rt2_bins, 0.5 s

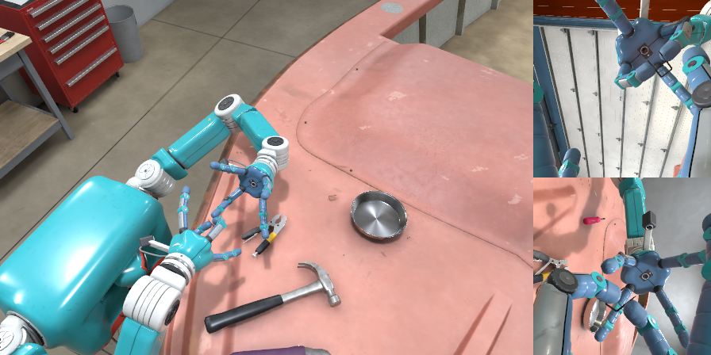R 378 105 1531, -8 95 -30, 70 27 66, 9, tips 0 -11 111, 84 0 117, 0 11 111, -85 0 117. L 416 150 1554, 5 -96 26, -73 -21 -65, 126, tips 0 72 123, 95 0 110, 0 -71 123, -92 0 112. Camera 641 -200 2170, -26 56 -79, 91 42 0

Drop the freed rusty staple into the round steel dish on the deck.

0 127 128 125 119 130 124 255 128 128 128 128 128 128 128 128 128 128 128 128 130 134 125 129 128 144 38 128 118 128 128 128 128 128 138 128 127 128 127
